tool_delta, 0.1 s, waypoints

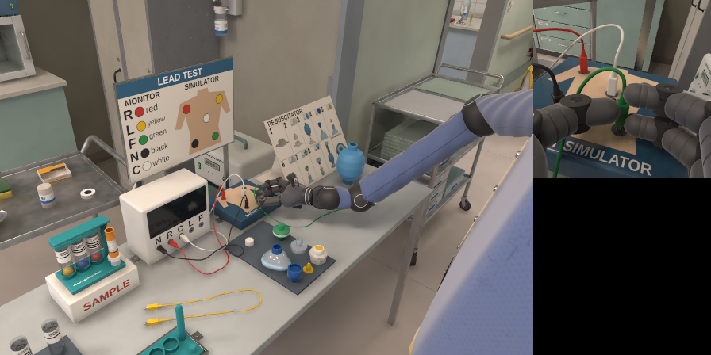R -2 787 1248, -84 24 49, 50 -5 87, 3, tips 0 -13 158, 15 10 161, -15 13 162. Base. Camera 862, 1 50 86, 100 -2 0

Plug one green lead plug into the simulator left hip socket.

R492499502500500500498t500513493i500488493m500486493 B500500500
